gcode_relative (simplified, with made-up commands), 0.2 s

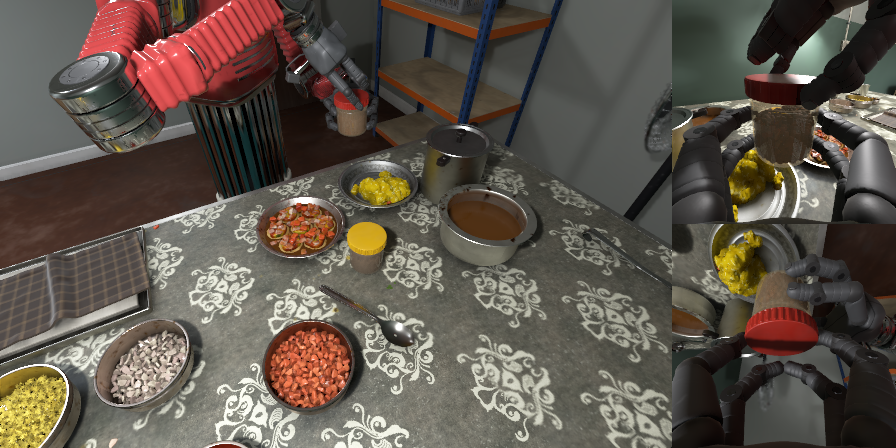R 436 -144 241, 46 39 -80, -65 76 0, 69, tips 18 -44 147, 18 41 147, -18 7 140, -18 -8 141. L 427 -147 176, 31 -95 0, -95 -31 0, 58, tips 18 37 146, 18 -37 146, -18 -37 146, -18 36 146. Camera 645 -842 545, -26 67 -70, 94 33 -4

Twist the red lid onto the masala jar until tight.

T1 G91 G1 X0.0 Y0.0 Z0.0 A0.0 B0.0 C0.0 S69.9
T1 M100 (thumb) 0.0 -2.2 0.0
T1 M100 (index) 0.0 3.1 0.1
T1 M100 (middle) 0.0 2.6 0.7
T1 M100 (ring) 0.0 -2.4 0.6
T2 G91 G1 X0.0 Y0.0 Z0.0 A0.0 B0.0 C0.0 S43.7
